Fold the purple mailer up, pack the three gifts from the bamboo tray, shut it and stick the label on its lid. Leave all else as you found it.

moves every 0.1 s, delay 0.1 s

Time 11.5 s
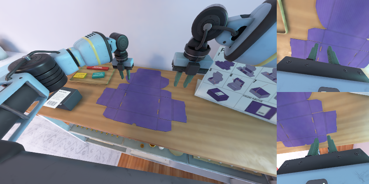C548 R550575321500600500598500481014e609529273 L485597361507600498597493477017e432544303 E508548

R516544532500501500500 L517513498499500497500
R516543533500502500500 L518511499499500497500
R516544533501502500500 L519512499500500497500
R516544532501502500500 L518512499500500497500
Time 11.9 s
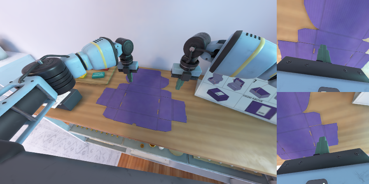C548 R557594335500600499598500478000e606539276 L493601361511599497597489477000e438548303 E508548

R515541530501502500500 L516511499
R509525519 L510507500500500499500
R503509507 L504502500
R500500501
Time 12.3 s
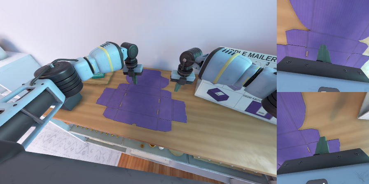C548 R563607344500600500597500477000e601545278 L498605361513599497596486477000e441550303 E508548

hold
R500501500 L500503500
R500509500 L500516500
R500518500 L500529500
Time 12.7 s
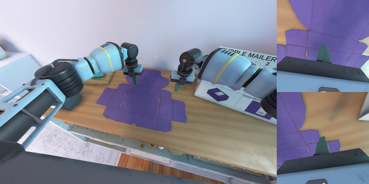C548 R563608345500600500597500477000e602546278 L499606361513599497596486477000e442551303 E508548

R500522500 L500529500
R500521500 L500519500
R500518500 L500509500
R500516500
